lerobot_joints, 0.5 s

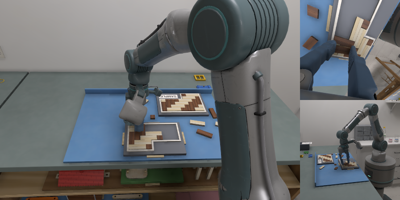R joints -11 20 107 5 63 -70, 473 104 58, -20 5 -98, -96 20 21, 39. Torso joints 29. Base. Camera -37 245 597, 75 -26 -61, -30 -95 4
{"j1.pos": -10.6, "j2.pos": 20.5, "j3.pos": 107.3, "j4.pos": 5.4, "j5.pos": 63.2, "j6.pos": -70.2, "grip.pos": 43, "t1.pos": 28.8, "forward.pos": 0.0, "left.pos": 0.0, "turn_left.pos": 0.0}

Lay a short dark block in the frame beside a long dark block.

{"j1.pos": -5.9, "j2.pos": 20.1, "j3.pos": 108.8, "j4.pos": 4.5, "j5.pos": 62.5, "j6.pos": -71.8, "grip.pos": 42, "t1.pos": 28.8, "forward.pos": 0.0, "left.pos": -0.2, "turn_left.pos": 0.0}
